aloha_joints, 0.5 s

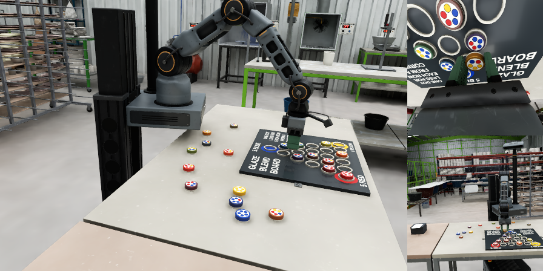R joints 23 47 94 0 39 -9, 514 -192 67, 0 0 -100, -25 -97 0, 36. Torso joints 544. Base. Camera 253 -1229 464, -5 94 -35, 100 7 4
[0.401, 0.823, 1.639, -0.002, 0.685, -0.151, 0.38, 0.544, 0.000, 0.000, 0.000]

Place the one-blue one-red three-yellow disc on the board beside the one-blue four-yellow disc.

[0.229, 1.070, 1.149, 0.004, 0.922, 0.017, 0.28, 0.544, 0.000, 0.000, 0.000]
